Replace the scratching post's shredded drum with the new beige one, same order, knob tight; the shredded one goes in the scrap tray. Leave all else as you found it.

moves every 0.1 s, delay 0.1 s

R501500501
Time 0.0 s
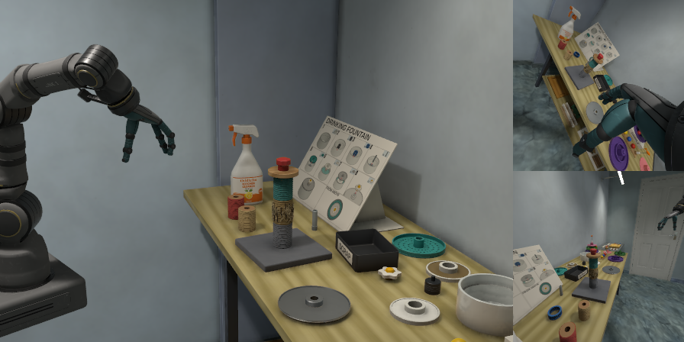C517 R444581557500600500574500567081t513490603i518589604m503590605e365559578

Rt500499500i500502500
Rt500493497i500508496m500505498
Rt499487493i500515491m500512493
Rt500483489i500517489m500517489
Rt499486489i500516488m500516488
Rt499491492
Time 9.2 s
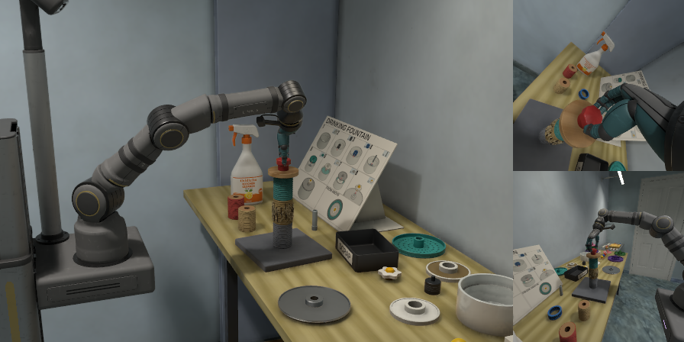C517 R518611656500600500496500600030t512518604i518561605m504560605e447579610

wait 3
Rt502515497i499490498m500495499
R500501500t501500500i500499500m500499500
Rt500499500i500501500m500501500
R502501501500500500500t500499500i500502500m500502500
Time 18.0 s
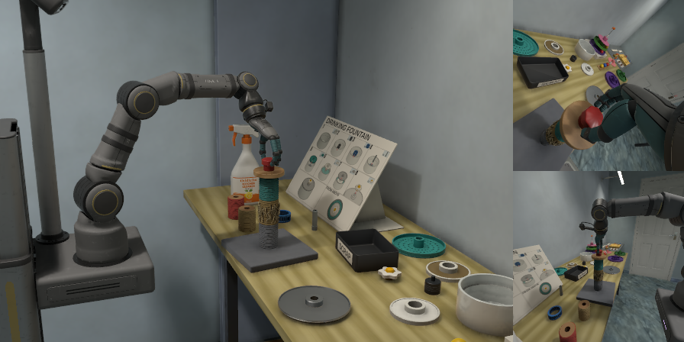C517 R508611655500600500554500416039t513513604i518566606m503565605e426566633

Rt500506499i500496499m500500499
Rt501519495i499489497m500497498
Rt503531489i499482493m500493496
Rm500492497
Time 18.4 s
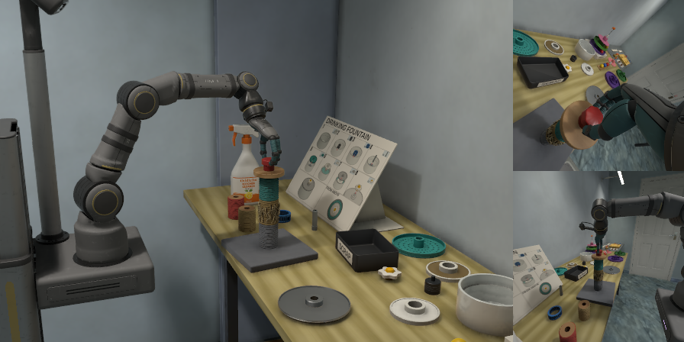C517 R508611655500600500554500416032t513517605i518561606m503561605e426566633

Rt503532488i499478493m501488497
hold
hold
Rt503532488
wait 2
R501496499
R502493499
R506492499
R511492500500500500500
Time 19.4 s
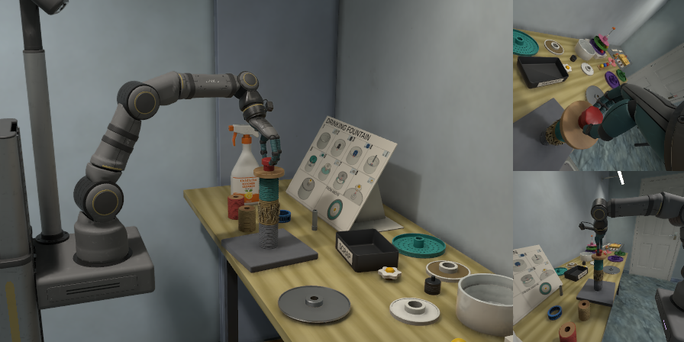C517 R508611655500600500554500416031t513517605i518560605m504560606e426567633

R515492500
R517492501
R518492501
R517493500
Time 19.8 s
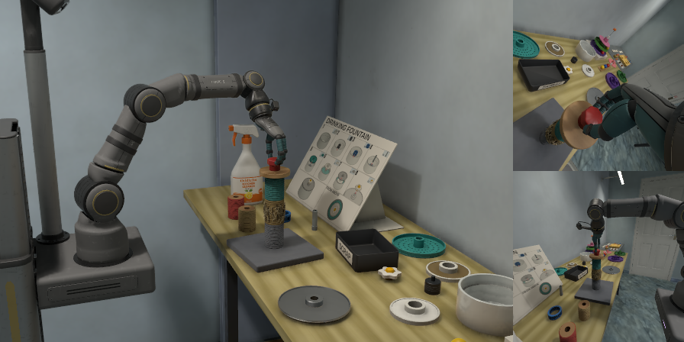C517 R513611655500600500554500416031t513517605i518560606m504560606e429569634

R515488500
R511490499
R507493499
R502500499t503534487i499477492m500486495
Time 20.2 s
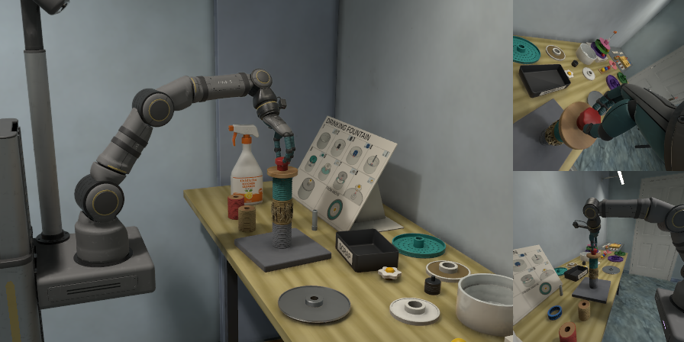C517 R518608656500600500554500416021t513523604i517555605m504558605e434572636

R501514500t502516493i500489496m500491497
Rt499484507i501508504m499505503
Ri501509504m500507504
R501500500500500501500i500511504m500509505
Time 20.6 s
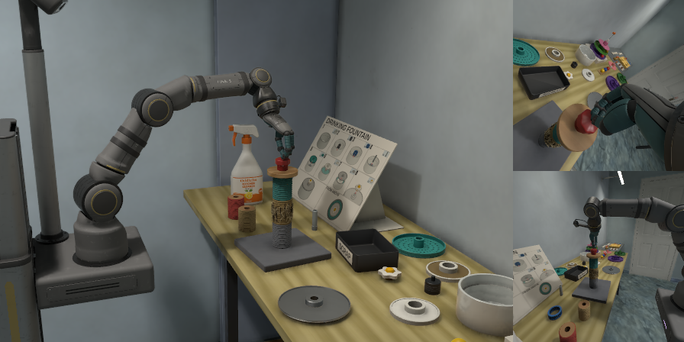C517 R518608655502600500554499416000t513538600i517545602m504548602e434572636

Rt500485504i500513504m500508504
Rt500484504i500513504
Rt500484504i500502501m500500499
R500503501t500486503i500497500m500497499
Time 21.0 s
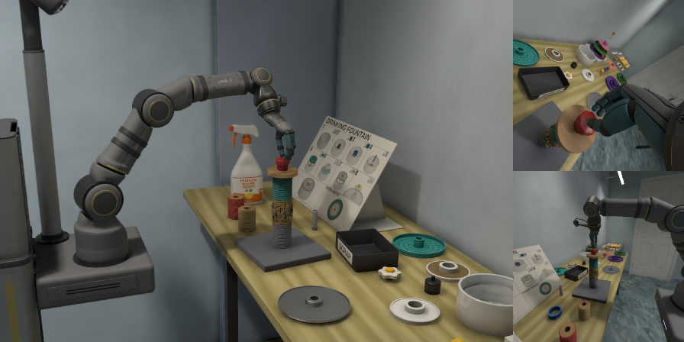C517 R519607655501600500554499416017t513528603i518558606m504558607e434572636

R500502500500502500500t500488501i500499499m500500499
R501499500500508501500t500486499i500507499m500507499
R500497500500513501500t500482497i500513499m500513499
R498497502t500492499
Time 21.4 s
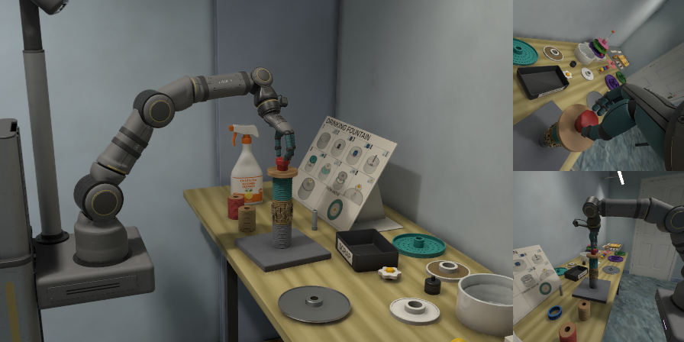C517 R518608655501600500552500415032t513514605i518557606m504558606e435573637

R496498503500507501500t500501500
R496500502
R498502501t500505500
R499507500
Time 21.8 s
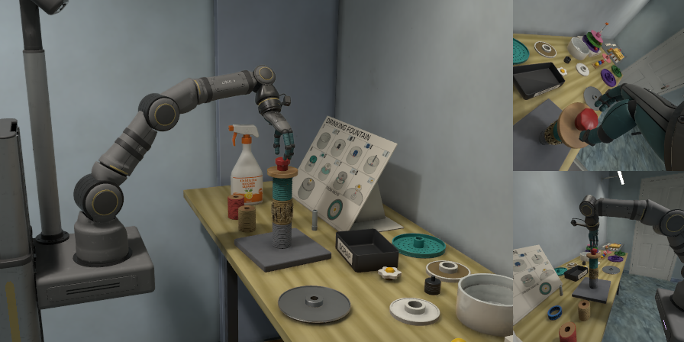C517 R517607656500600500543500410048t513508605i518568605m504569605e437575639

R500510500t500501500
R500513499
R500513499
R500510499
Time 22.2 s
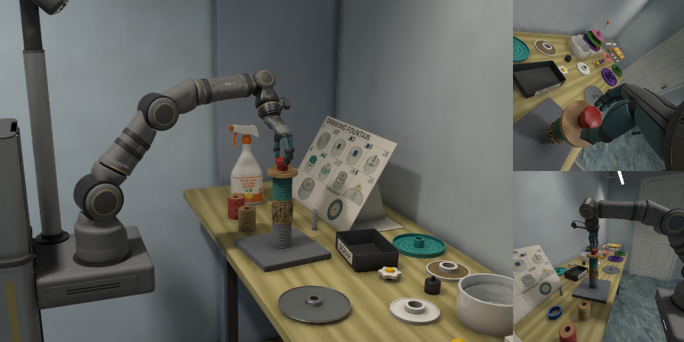C517 R517610656500600500543500410047t513510605i518568605m504569605e437575639

hold
hold
hold
R501500498t500501500i500499500m500499500
R501501498500499500500t500507500i500493500m500494500
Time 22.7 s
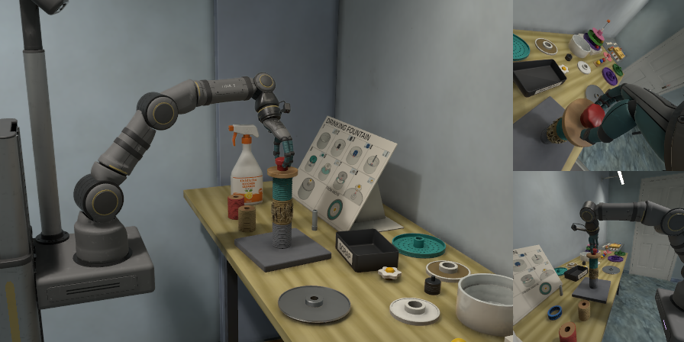C517 R517612656500600500543500410047t513510605i518568605m504569605e436574639

R501500498500492500500t500512500i500488500m500488500
R501499498500482500500t500511500i500489500m500488500
R500498499500464500500t500500499i500500499m500502500
R500498499500447500500t500507498i500497499m500503499
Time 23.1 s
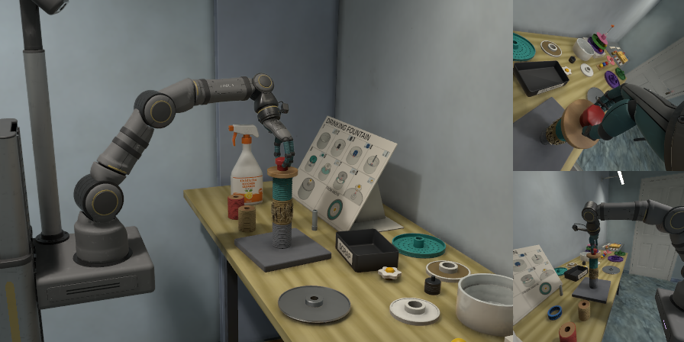C517 R518612656500600500552500415034t513515605i518562606m503561606e435573637

R500498500500435500500t501514497i500493499m500500499
R500498499500429500500t501515497i500491499m500497499
R500498499500427499500t501516497i500488498m500494499
R500498498500426499500t500516497m500494499
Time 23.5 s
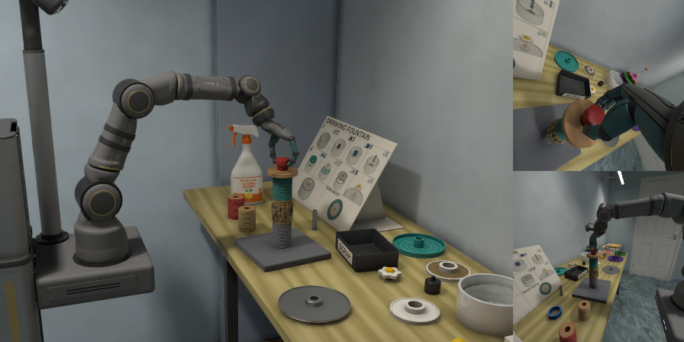C517 R517612656498600500593501465033t513517604i518563605m503563605e424565628

R501497498500427499500i499487497
R501497498500428499500
R502497498501428499500
R502497499502427499500
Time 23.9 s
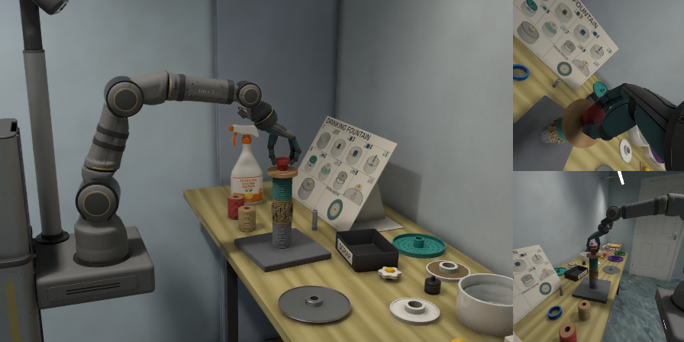C517 R517612656499600498592502540033t513517605i518563605m503562605e419562621

R502497499502426499500
R502496499502425499500
R502496499502427500500
R502496500502429500500
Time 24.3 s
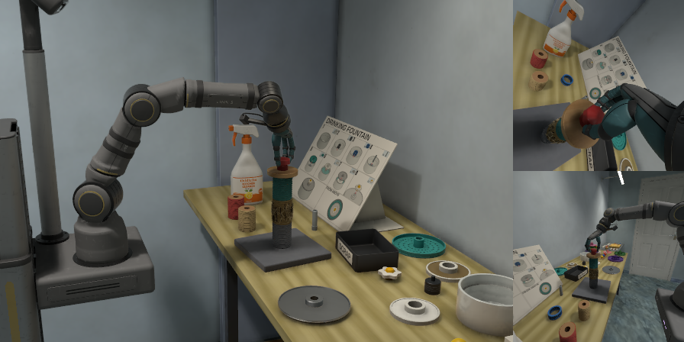C517 R517612656500600498547502588033t513516605i518562605m503562605e431567617

R501497499502445500500
R500497498501465500500
hold
R498497498
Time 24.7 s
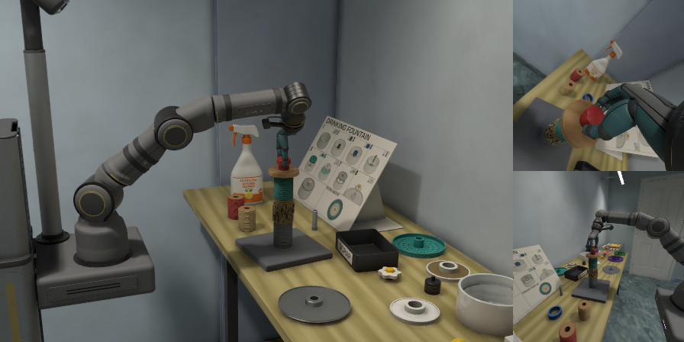C517 R518612656501600500483500599033t513517605i518562605m503561605e449581617

hold
hold
R499499499
hold
hold
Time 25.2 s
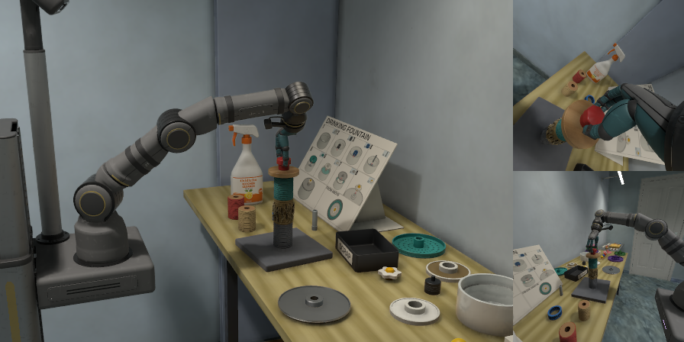C517 R518612656501600500480500598033t512517605i518562605m503562605e451582617

hold
hold
R500499499
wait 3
R499498499500508500500t500510498i500493499m501497499
R499497499500518500500t500502500i500499500m500499500
R499496499500537500500t500499500i500501500m500501500
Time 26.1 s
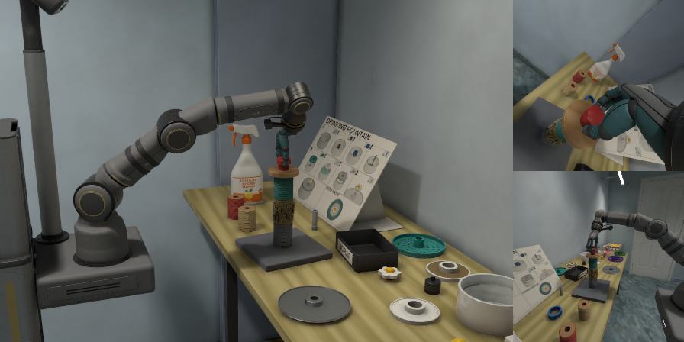C517 R518612656500600500481500598033t512517605i518562605m503562605e451582617

R499497499500553500500t501499500i500501500m500501500
R499498498500566500500t501498500i500502500m500502500
R500499498500572500500t501498500i500503500m500503500
R500499498501574499500t500494500i500506500m500506500
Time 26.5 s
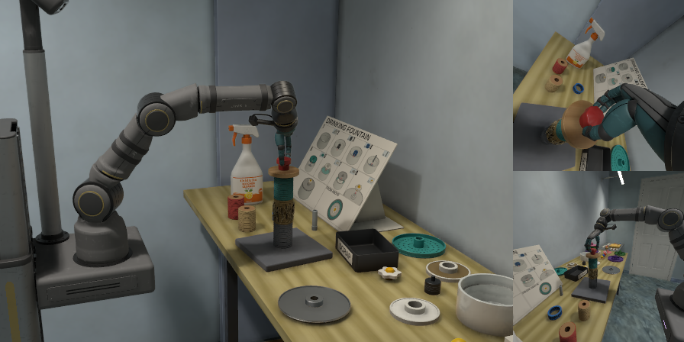C517 R518611656500600499527501596037t512515605i518564606m503564605e437570616

R500499498501574499500t500496500m500506500
R500499499501574499500m500503500
R500499500501573499500i500500499m500499500
R501499500500573499500i500499500
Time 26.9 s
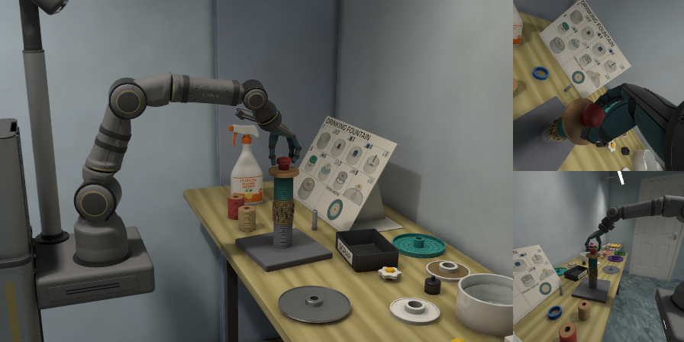C517 R517612655499600499582502557047t512510605i518569606m503570605e421563620

R502499500500574498500
R502498500499575498500
R503498500499575498500i500498500
R502498500498575499500i500499500
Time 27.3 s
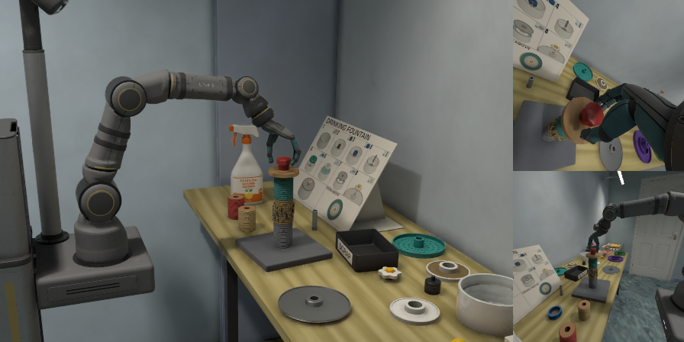C517 R517612656498600501597502474046t512510605i518569606m503568606e421563625

R501499500498571499500
R499500501498553500500
R499501501499532500500
hold
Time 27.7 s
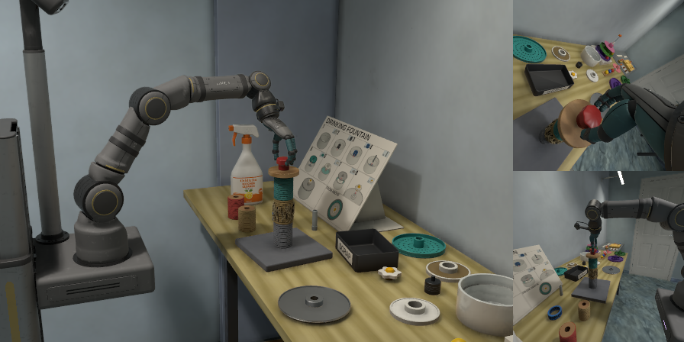C517 R518611656500600500553500415046t512510605i518568606m503568606e434572637

hold
R500500499
hold
Rt500502500i500497500m500497500
R502500500t500508500i500492500m500491500
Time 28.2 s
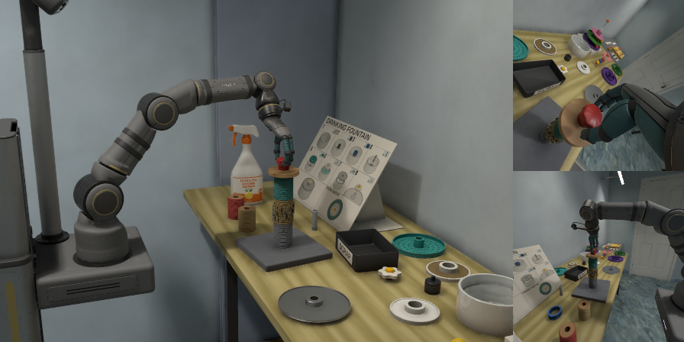C517 R517611656500600500543500410046t512510605i518568606m503568606e437575639

R503501501500498500500t500512500i500488500m500488500
R503500501500492500500t500511500i500494500m500494500
R502500501500482500500t500501499i500498499m500499499
R502500500500464500500t502507498i500494498m500498498
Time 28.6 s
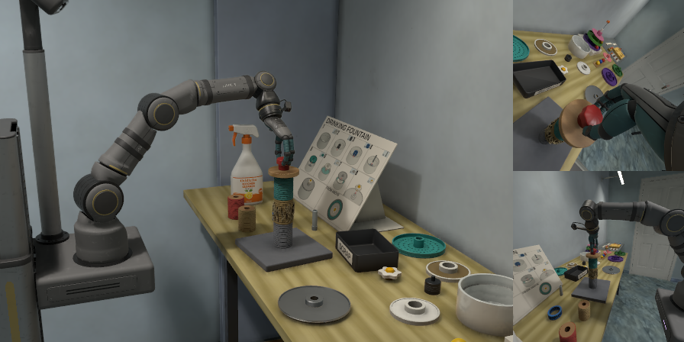C517 R518611656500600500544500410033t512516605i518562606m503560606e437575639

R502500500500447500500t503513497i499490498m501495498
R501499500500434500500t503518496i499488498m501494499
R500499500500428500500
R500499500500426499500
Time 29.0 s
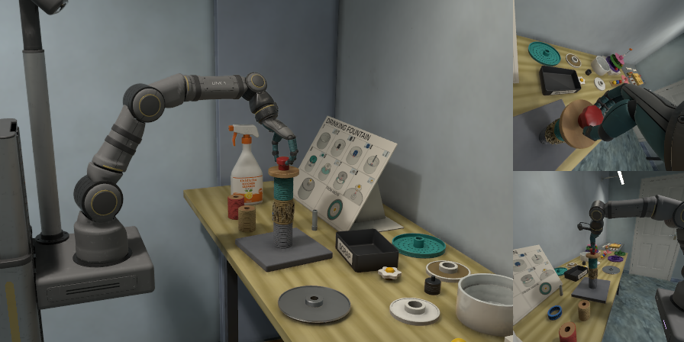C517 R518611656499600500579501439032t512516604i518561605m503560605e428567631

R500499500500426499500m500495498
R500499500501426499500i500488497
R500499500500426499500
R501499500501426499500
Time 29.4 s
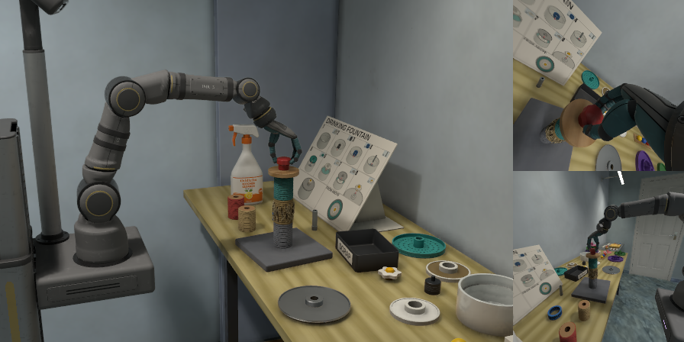C517 R518611656499600499599501513032t513517604i518563606m503560605e420562622

R501499501501426499500
R501499501501425500500
R501499501501425500500
R500499500502428500500
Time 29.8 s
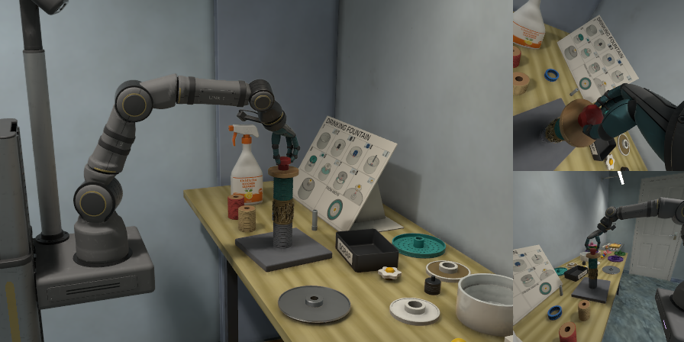C517 R518611656500600498562501579032t513517604i518562605m503560605e428565618

R500499500502432500500
R500499499501447500500
R499500499500467500500
R499500499
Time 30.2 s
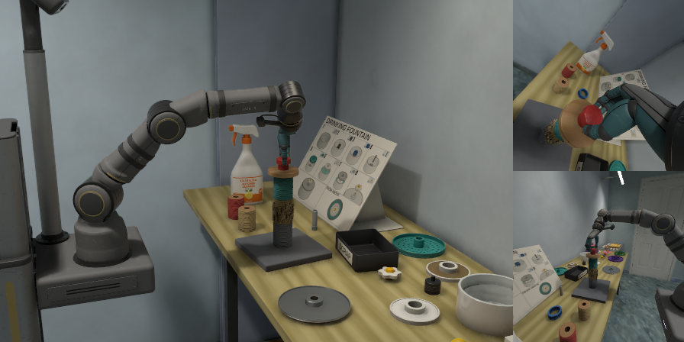C517 R519611656500600500494500600032t513517605i518562605m503560605e448579616

Rt500517496
hold
hold
R500499499500501500500t501516497
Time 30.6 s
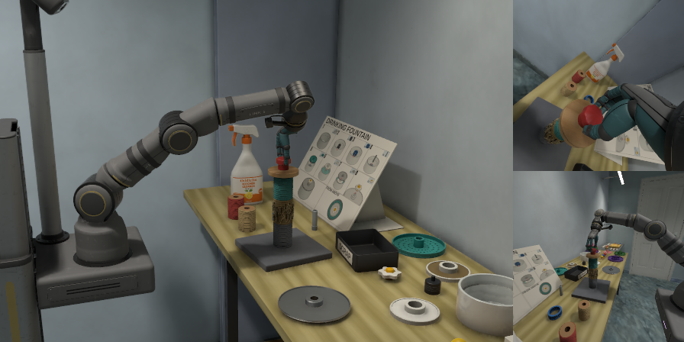C517 R519611656501600500480500598032t512517604i518562605m503560605e452584618

R500499499500508500500t500508498i500494499m500497499
R500499499500518500500t501500500i500501500m500501500
R500499499500536500500t500499500
R500499499500553500500t500499500i500502500m500502500
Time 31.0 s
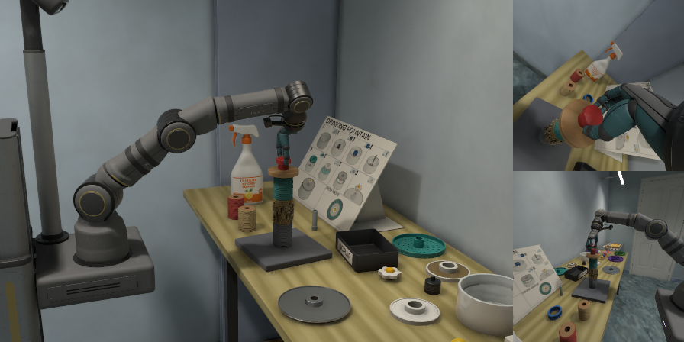C517 R519611656500600500486500599033t512516604i518562605m503560605e450582617

R499499499500566500500t500498500i500502500m500502500
R499500498500572500500t501497500i500503500m500503500
R499500498501574499500t501494500i500505500m500506500
R500500498501574499500t501496500m500506500
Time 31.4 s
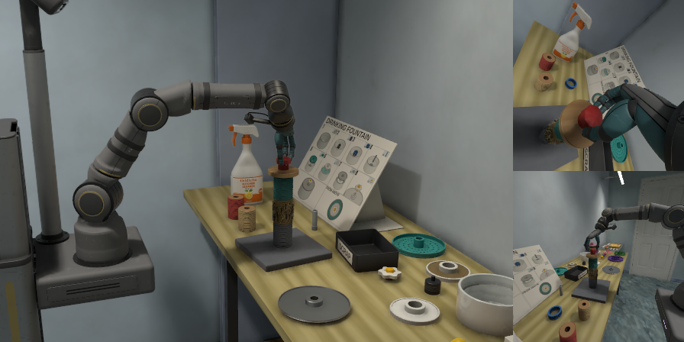C517 R518611656499600499545501589038t512513605i518565605m503563605e433568617

R500499499501574499500
R500498500501574499500i499501500
R501498501500574499500m501501500
R502497501499574498500
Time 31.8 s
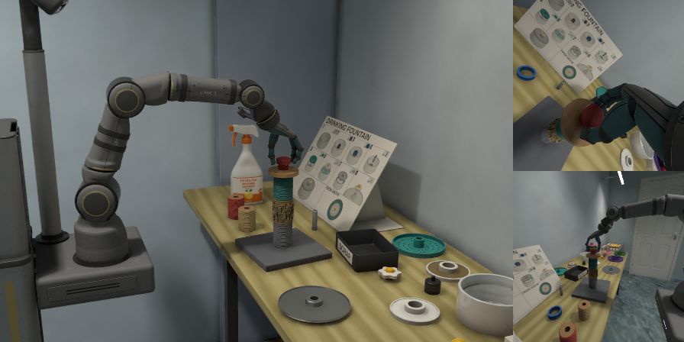C517 R518612656498600500595502531047t513510605i518569605m503569605e420562621

R503498501499574498500
R503498500498575498500
R502498500498575498500
R501499500498572499500
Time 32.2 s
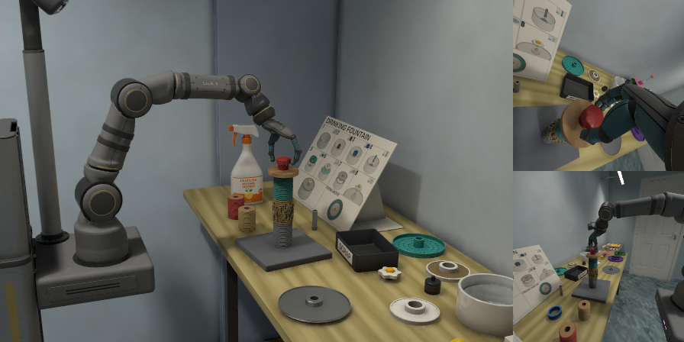C517 R518611656498600501590502456047t513509605i517569605m504569605e424565628

R499499500498553499500
hold
R498500500499513500500
hold
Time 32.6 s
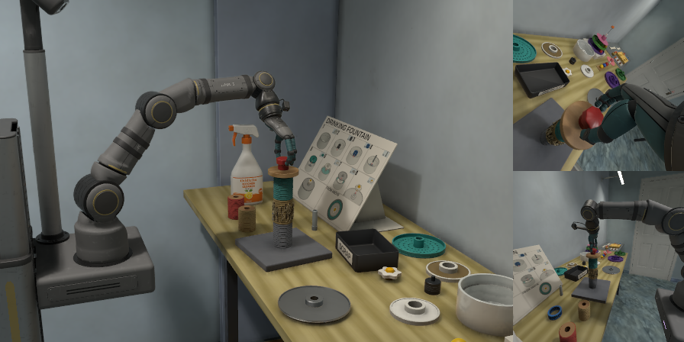C517 R519611656500600500549500413047t513509605i517569605m504569605e436574639

hold
hold
Rt500503500i500497500m500497500
R500501500500499500500t500509500i500492500m500492500
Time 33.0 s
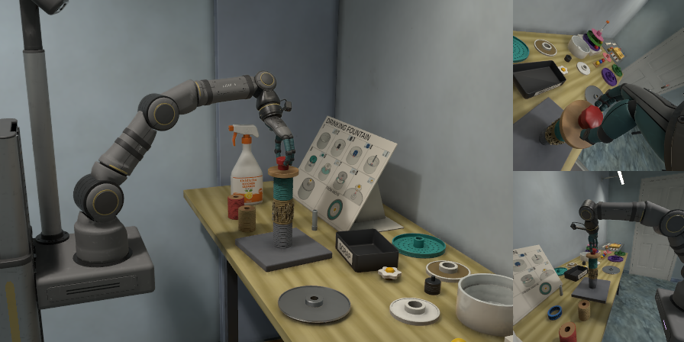C517 R518611656500600500543500410047t513509605i517569605m504569605e437575640

R501500500500492500500t500512500i500488500m500488500
R501499500500482500500t500508500i500492500m500492500
R501499499500464500500t500503499i500498499m500501499
R500499500500447500500t501510498i500495499m500500499
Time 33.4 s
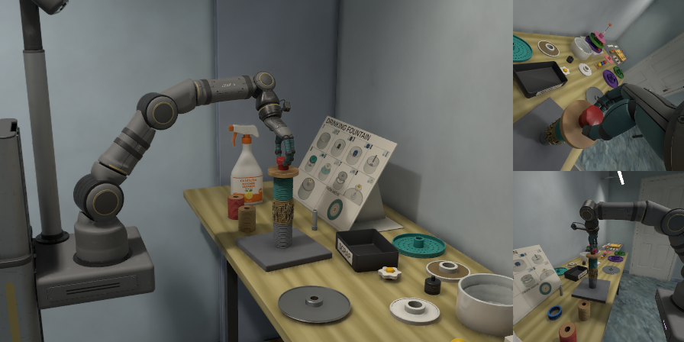C517 R518611656500600500548500412034t513515605i517562606m504561606e436574639

R500499499500435500500t501511498
R500499499500429500500i500495499
R500499499500428500500t500513497i500491498m500495499
R500499499500427499500t500515497i500489498
